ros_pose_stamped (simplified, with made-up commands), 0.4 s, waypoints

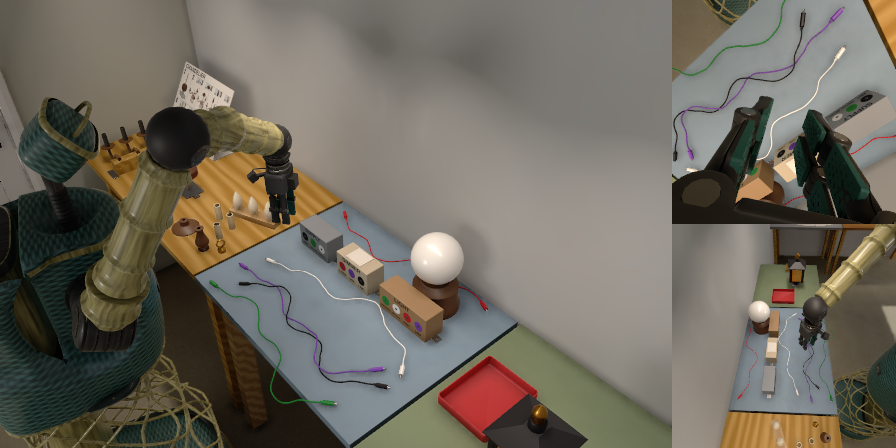R 579 10 309, 0 1 -100, 63 77 0, 34. Camera 212 -1362 1335, 28 74 -61, 92 -39 -6
pose: {position: {x: 0.5794, y: 0.0100, z: 0.3092}, orientation: {x: -0.336, y: -0.942, z: -0.003, w: 0.003}}
gripper: {position: 0.0337}

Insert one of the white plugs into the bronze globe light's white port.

pose: {position: {x: 0.6310, y: -0.1123, z: 0.2323}, orientation: {x: -0.548, y: -0.836, z: 0.000, w: -0.001}}
